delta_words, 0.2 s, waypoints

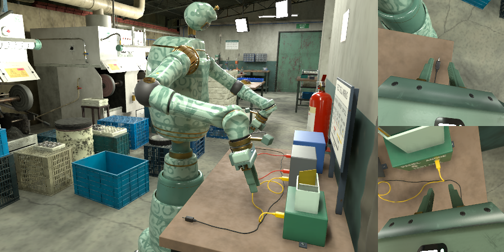R 200 381 820, 32 94 -12, -36 0 -93, 36. L 334 447 1601, -46 87 21, 42 0 91, 36. Base. Camera 510, 0 23 97, 100 0 0

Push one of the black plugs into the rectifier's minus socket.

R right 0 L down 13 near 2 ccw 1 B500500500
